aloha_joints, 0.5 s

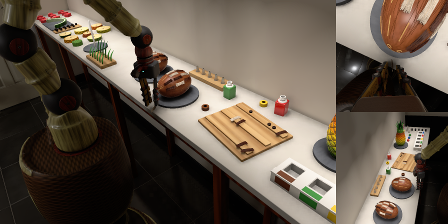R joints -9 -18 37 122 0 39 -30, 364 53 897, 0 0 -100, 62 -78 0, 26. Torso joints 129. Base. Camera 48 -921 1510, 30 77 -55, 90 -43 -11
[-0.155, -0.316, 0.652, 2.125, 0.001, 0.675, -0.520, 0.20, 0.129, 0.000, 0.000, 0.000]

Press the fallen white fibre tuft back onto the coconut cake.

[-0.165, -0.296, 0.682, 2.128, 0.001, 0.623, -0.510, 0.17, 0.129, 0.000, 0.000, 0.000]
